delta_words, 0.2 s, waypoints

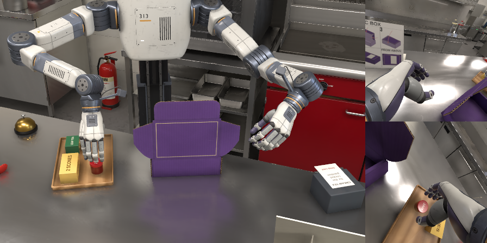R -273 830 1189, -3 98 18, 14 18 -97, 65, tips 15 7 125, 21 87 125, 4 87 126, -12 88 122, -28 90 109. L 219 708 1094, -71 69 10, 14 0 99, 40, tips 15 -19 124, 21 -74 125, 3 -74 125, -12 -75 122, -27 -77 110. Camera 921, 0 52 86, 100 -1 0

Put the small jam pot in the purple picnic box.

R left 14 down 2 near 6 tipaway 0 open 1t500500500i500500501m500500500r500500500l500500500 L right 0t500500500i500500500l500500500
